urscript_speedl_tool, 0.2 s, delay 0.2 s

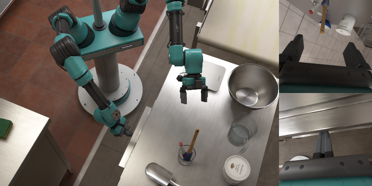R -58 1662 665, 65 71 -27, -39 1 -92, 0. L 245 1349 703, 3 58 -81, 93 28 24, 94. Camera 1774, 0 88 48, 100 0 0

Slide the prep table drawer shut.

speedl(in_tool([0.018, -0.003, 0.016, 0.00, 0.00, 0.00]), a=5) # right
rq_move(255) # right
speedl(in_tool([0.000, 0.000, 0.000, 0.00, 0.00, 0.00]), a=5) # left
rq_move(0) # left
